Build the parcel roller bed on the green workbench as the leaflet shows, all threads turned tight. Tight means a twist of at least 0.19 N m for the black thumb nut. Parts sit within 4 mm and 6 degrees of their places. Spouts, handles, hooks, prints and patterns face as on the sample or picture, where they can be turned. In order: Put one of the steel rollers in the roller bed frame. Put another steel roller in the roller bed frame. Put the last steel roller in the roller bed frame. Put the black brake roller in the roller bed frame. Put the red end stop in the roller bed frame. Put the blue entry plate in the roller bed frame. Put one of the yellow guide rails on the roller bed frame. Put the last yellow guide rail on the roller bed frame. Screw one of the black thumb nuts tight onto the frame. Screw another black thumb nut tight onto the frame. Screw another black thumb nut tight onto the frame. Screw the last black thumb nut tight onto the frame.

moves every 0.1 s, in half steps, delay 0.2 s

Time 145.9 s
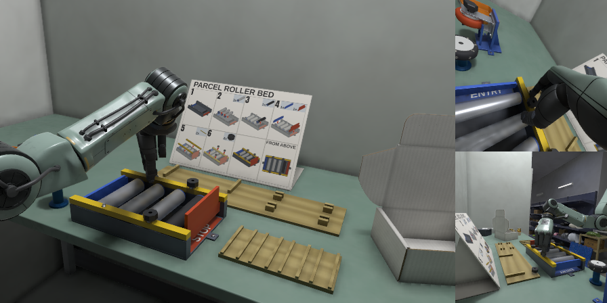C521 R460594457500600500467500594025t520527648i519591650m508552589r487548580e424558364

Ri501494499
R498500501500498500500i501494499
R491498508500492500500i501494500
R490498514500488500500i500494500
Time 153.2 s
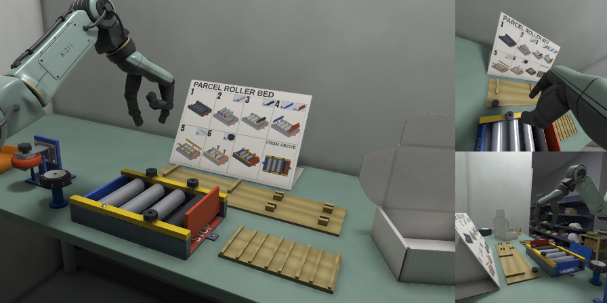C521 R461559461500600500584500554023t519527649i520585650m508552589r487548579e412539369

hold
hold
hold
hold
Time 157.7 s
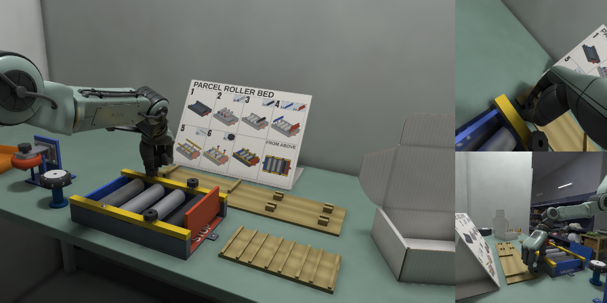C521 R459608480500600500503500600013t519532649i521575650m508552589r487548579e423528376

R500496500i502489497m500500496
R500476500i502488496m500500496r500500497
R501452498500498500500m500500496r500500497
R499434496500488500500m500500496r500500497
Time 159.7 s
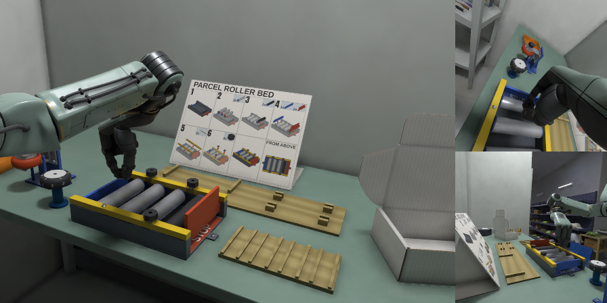C521 R447586435501600501420500560012t520534649i521575650m508554576r487552568e419538355

R481514440498476501500
R486522456498486501500
R492526477
R499518491
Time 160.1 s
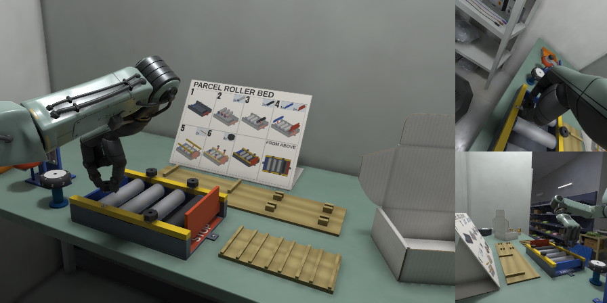C521 R443589423500600500411500545012t520534649i521575650m508554576r487552568e416539350

hold
hold
hold
R498506501
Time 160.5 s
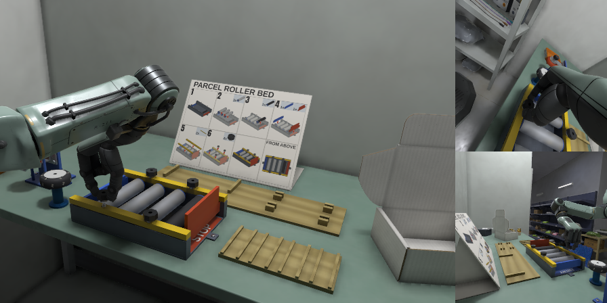C521 R443591421500600500410500544012t520534649i521575650m508554576r487552568e415540349

R497512503
R498512501
R500508500
R500506500
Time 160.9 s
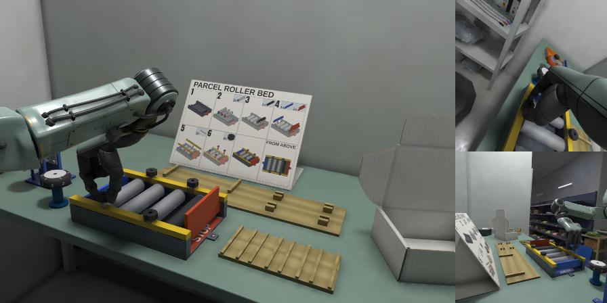C521 R442593422500600499410500544012t520534649i521575650m508554576r487552568e415540349

R500504500502502501500
R500502500502514501500
R500500500500528500500
R500500500500534500500
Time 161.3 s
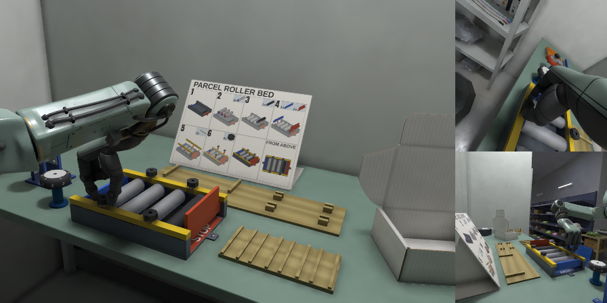C521 R443594422500600500412500548012t520533649i522575650m508554576r487552568e414540348

R500500500501534498500
R500500500501534498500
R500502500500534500500
R500500500500534500500
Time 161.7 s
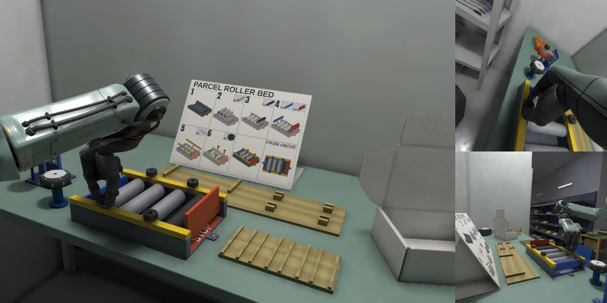C521 R443594422500600500428500569012t519533649i521575650m508554576r487552568e409542342

R500500500500534500500
R500502500500534500500t503513497
R500500500501534498500
R500500500501534498500
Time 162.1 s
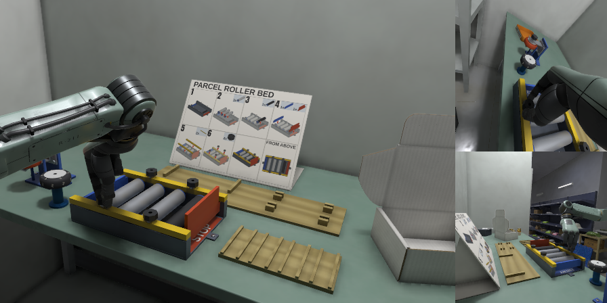C521 R443594422500600499448500586012t519533649i521575650m508554576r487552568e404543337

R500500500502532501500
R500500500502520501500
hold
hold
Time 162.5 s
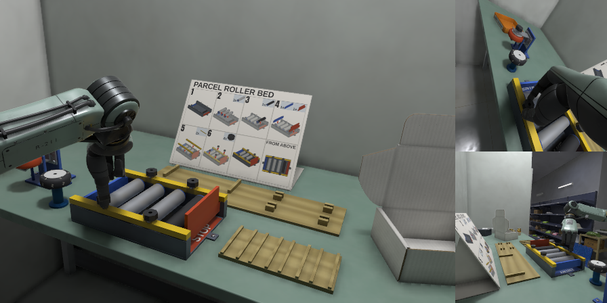C521 R443594422500600500468500595012t520533649i521575650m508554576r487552568e400543332

R500502500500498500500t502510498i501491498
Rt501503499i500497499
Rt500499500i500501500
R502500499
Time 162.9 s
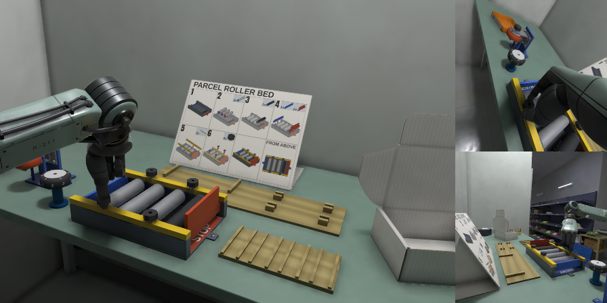C521 R443594422500600500468500595013t520533649i521576650m508554576r487552568e400543332

R516498488t500499500i500501500
R532498476t500499500
R533498473t500497500i500499499
R526500470t500494500i500500498m500499504r500499503
R512502466498500499500i500498498m500500507r500499506
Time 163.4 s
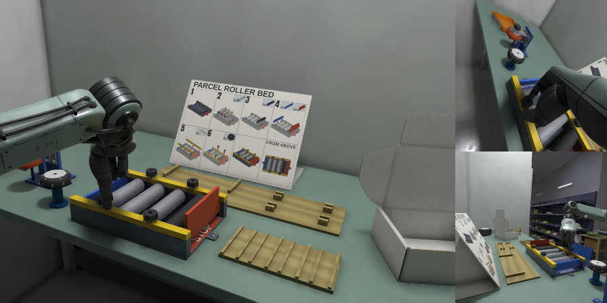C521 R447594419500600501468499595019t520531649i520586652m508554576r487552568e400543332

R498500464t500498500m500500507r500499506
R485498468i501497499m499500507r500499506
R470500474i501496499m499500503r500498505
R461502484m500500503r500498504
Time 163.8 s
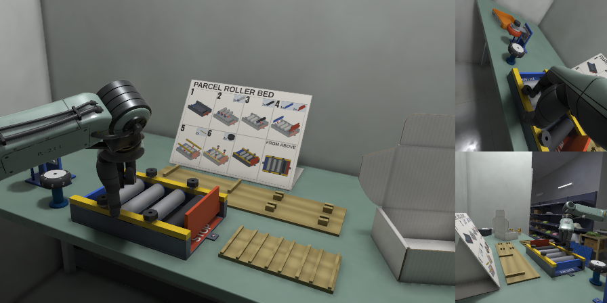C521 R450594413501600501469500595024t520527649i519587650m508553583r487550574e398543330

R463502499m500500503r500499503
R469502513i499505501
R476502524i499506501m500500502
R489502530
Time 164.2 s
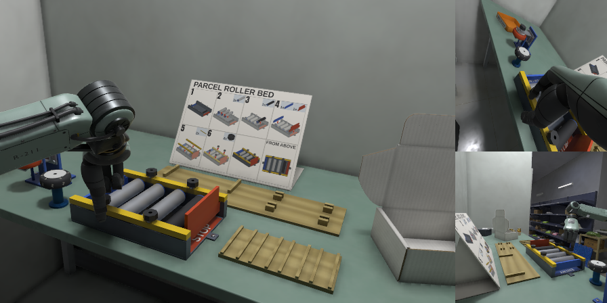C521 R443593410500600500468500595020t520527649i521580648m508553588r487548579e394543326

R500500534i498508502
R513500533
R525500528i498506501
R533500516i498502500
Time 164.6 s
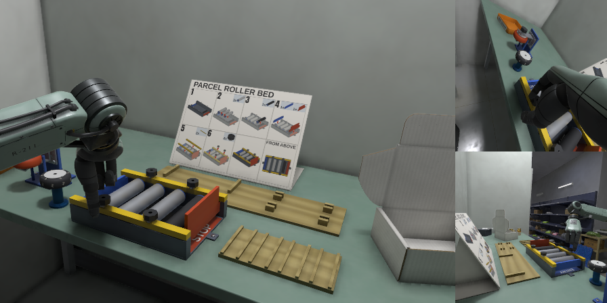C521 R440594416500600500467500594022t520527649i521585650m508553589r487548580e397543329

R535500502i499500500
R530500490i499498500
R523500480i500497500
R513500472i500496499
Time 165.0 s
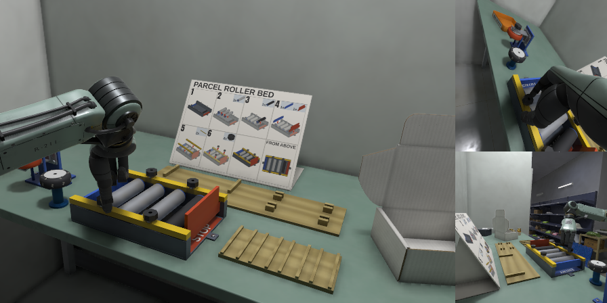C521 R447594419500600500468500595025t520527649i519590650m508553589r487548580e400543332

R503500470i500494499
R488500469i501492499
R473500471i501491499
R462500480i501493499
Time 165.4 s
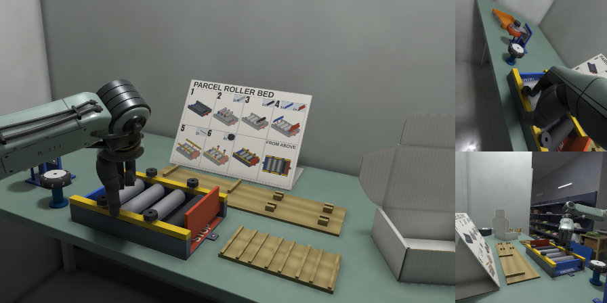C521 R451594414500600500469500595025t520527649i519590650m508553589r487548580e398543330

R456500493i500498500
R465500510i499501500
R475502521i499503501
R487502528i499505501
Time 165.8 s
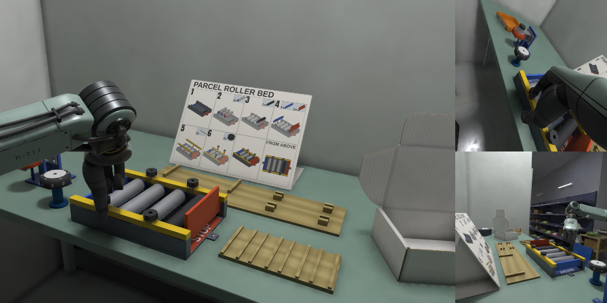C521 R443593410500600500468500595020t520527649i520579649m508553589r487548580e394543326

R498500533i498508501
R511500533i498509501
R524500530i497510501
R537500522i497508501
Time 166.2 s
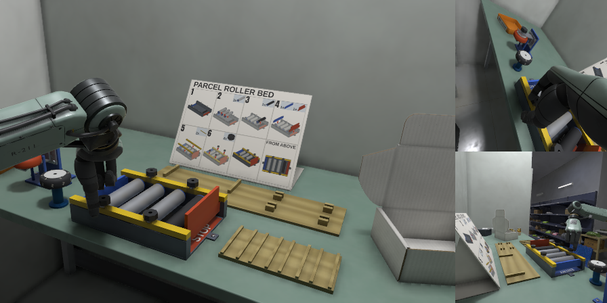C521 R440594416500600499467500594019t520527649i521579649m508553589r487548580e396543328

R538500507
R532500491i499500500
R525498480i500497500
R515498473i500496499
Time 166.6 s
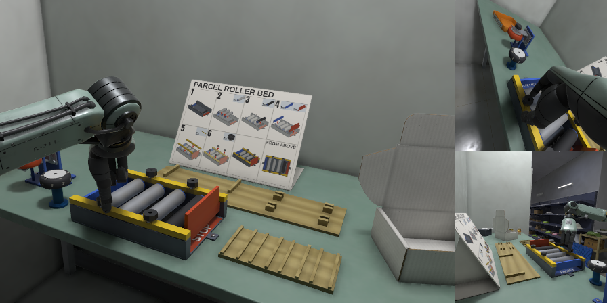C521 R447594419500600500468500595025t520527649i519590650m508553589r487548580e400543332

R506500473i501493499
R500500479i501492499
Ri501492499
Ri501493499
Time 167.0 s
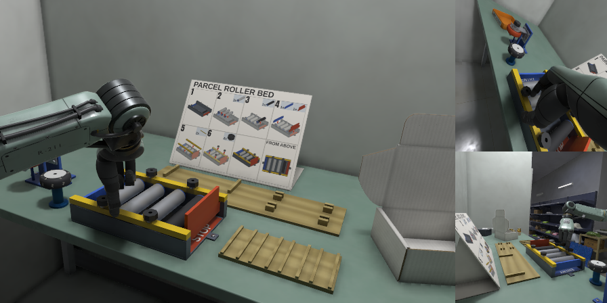C521 R451594414500600500468500595025t520527649i519589650m508553589r487548580e399543331

hold
Ri500498500
R498502501
R492502493i500501501
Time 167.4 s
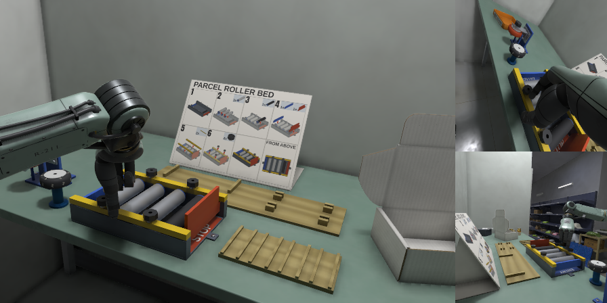C521 R450593413500600500468500595021t520527649i520581649m508553589r487548580e399543331

R484504483i500503501
R474506482i499504501
R466504489i499505501
R463502503i499506501
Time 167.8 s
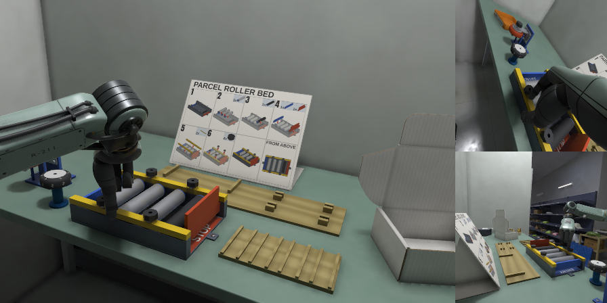C521 R449594411500600500468500595020t520527649i520581650m508553589r487548580e396543329

R468502515i499507501
R479502527i499508501
R491500535i498509501
R499500529i498510500
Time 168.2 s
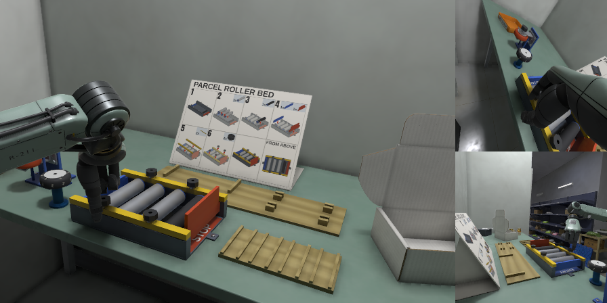C521 R441594411500600500468500595020t520527649i521580650m508553589r487548580e394543326

Ri498511500
Ri497514501
Ri497516502
Ri496516502
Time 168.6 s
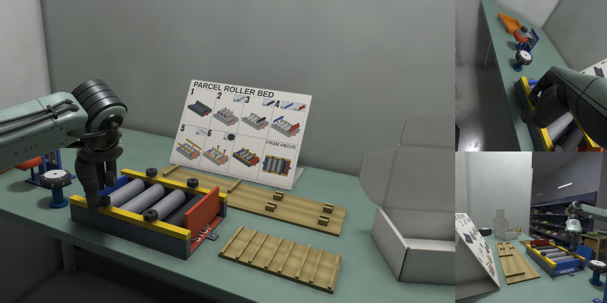C521 R440594415500600499467501594019t520527649i521578648m508553589r487548580e395543327

R496498511i496517502
R486498512500504500500i496513501
R488498517500506500500i499503500
R501498523i501492499
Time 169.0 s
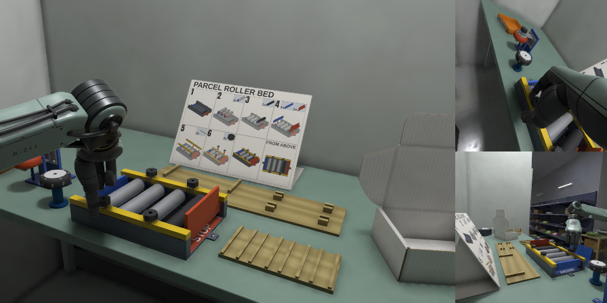C521 R439594416500600500468500595027t520527649i518594651m508553589r487548580e395543327

R518500524500502500500i501490499
R528504519500504500500
R524504511
Ri500498500
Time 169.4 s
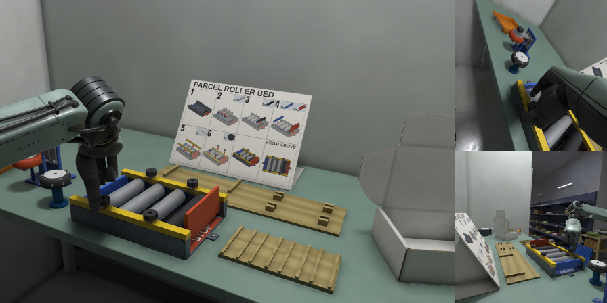C521 R441594421500600499470500595024t520527649i519588650m508553589r487548580e398543330

R500500500
hold
R500500500t500499500
Rt500503500i501496500
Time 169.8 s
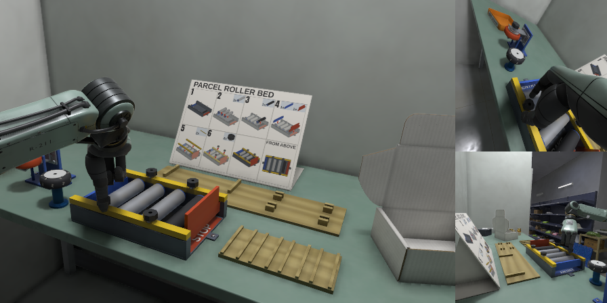C521 R443595422500600500471500596023t520527649i519586650m508553589r487548580e399543331

Rt500504500i501495500
R500500500500502500500t500504500i501495500
Rt499504500i500495500
R500500500500502500500t499504500i500495500
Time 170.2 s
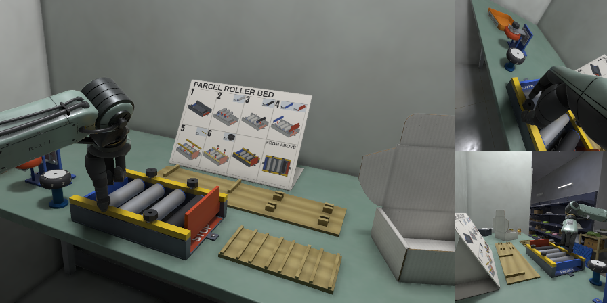C521 R443595422500600500472500596018t520530649i520582650m508553589r487548580e399543331

Rt500504500i500495500
R500500500500514500500t500499500i500495500
R500500500500536500500t500508498i501491498r500500499
R500500500500548500500t502524493i504477492m500500497r500500497
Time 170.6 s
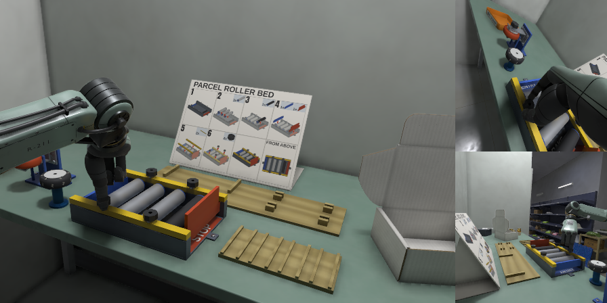C521 R443595422500600500474500597013t520533649i521577650m508553589r487548580e398543330

R501500498501550498500t505538485i507465484m500500496r500500496
R501500498501552498500t508540483i507463482r500500496
R502500499501552498500t510541483i507462481m500500496r500500497
R502500499501552498500m500500496r500500497
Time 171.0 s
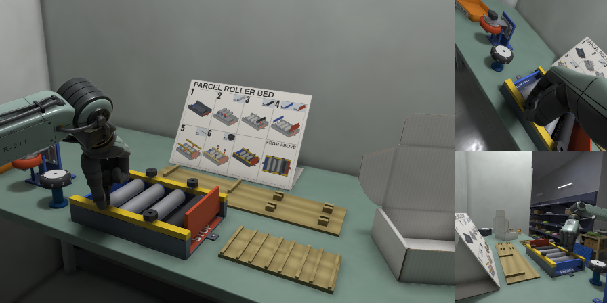C521 R443595422500600500509501600010t515535648i521575650m508553586r487548576e392543323

R502500499500550500500t513541483m500500496r500500497
R502500499500550500500i506463482m500500496r500501497
R503500497501550498500t517541483m500500496r500501497
R503500497499550498500
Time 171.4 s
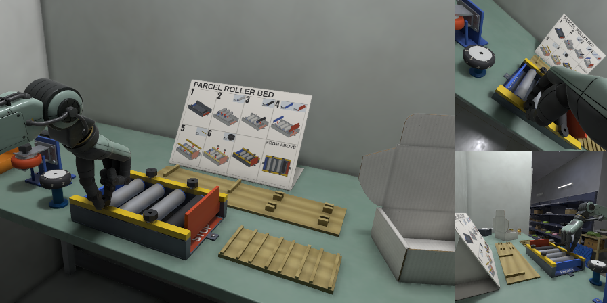C521 R442595422499600500545500589009t511535647i523574650m508553581r487549572e391542318

R503500497498552499500t520541483m500501497r500501497
R504500495498554499500
R504500495498554499500
R504500495498546499500t523541483r500502499
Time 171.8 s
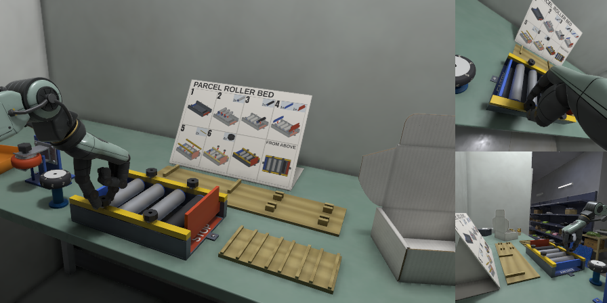C521 R443595422500600501574500567009t508536647i523573650m508554577r487550569e394542318

R504498493498526499500t525541483
Rt527542482i505465483
Rt528542482
Rt529542482
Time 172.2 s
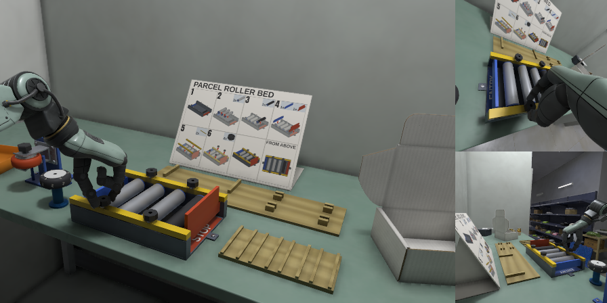C521 R443595423500600501588499547008t506536647i523572650m508554576r487552567e395543321

R501498498500500500500
hold
hold
hold
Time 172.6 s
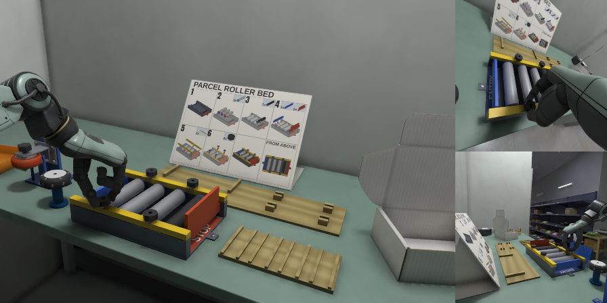C521 R443595422500600502587499549008t507536647i524573650m508554576r487552567e395543320

R500500500500500500500
hold
hold
hold
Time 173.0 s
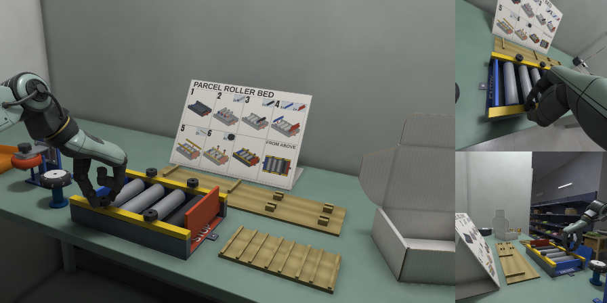C521 R443595422500600502586499550008t507536647i524573650m508554576r487552567e395543320

R501500496498506499500t519533489i503471487
R502500494496510499500t509511498i500490497
Rt501500500i501500500
R502500492498506501500t501499500i500501500
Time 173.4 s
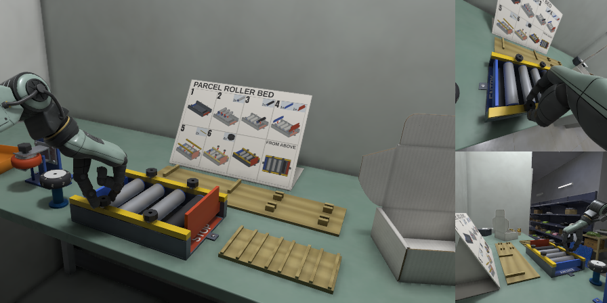C521 R443595423500600501587499548009t506535647i523573650m508554576r487552567e395543321

hold
R502496494t502499500i499501500
R499474496t502497500i500501499
R499446498t505494500i499506499m500499504r500498503
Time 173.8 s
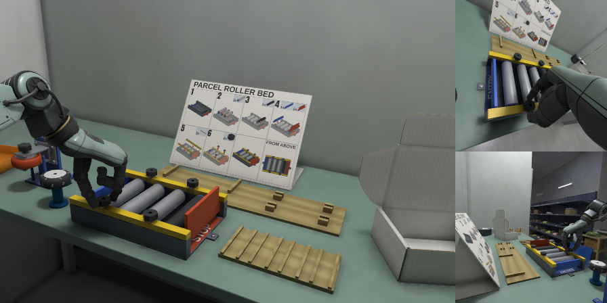C521 R443594422500600500589500546013t507533647i523576650m508554576r487552567e395543321

R498420499t508493501i497510499m500500507r500497507
R499410502t508496501i496508500m500500507r500497508
R499416502t507499501m500500507r500499507
R500434500t504500501i499500501m500499506r500500505
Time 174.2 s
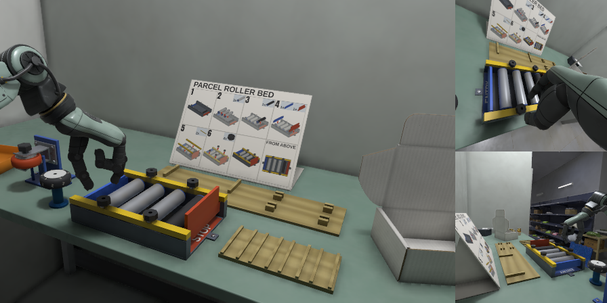C521 R443579422500600500589500546023t515527648i521585649m508554582r487549574e396543323

R500464500r500500504
R502488501t501500500
Rm500500502
hold
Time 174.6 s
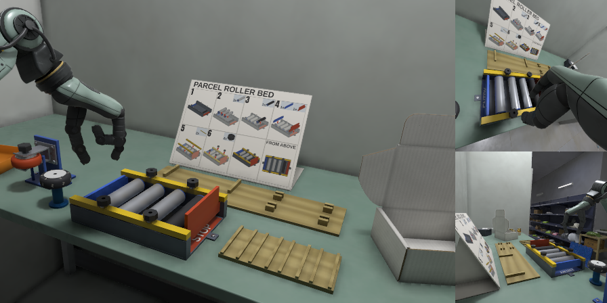C521 R443570422500600500589500546023t519527649i520586650m508553588r487549579e397543326

hold
hold
hold
hold
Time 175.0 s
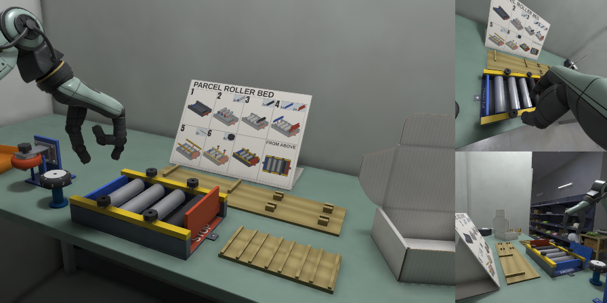C521 R443570422500600500589500546023t519527648i520585650m508552590r487549580e397543326

hold
hold
hold
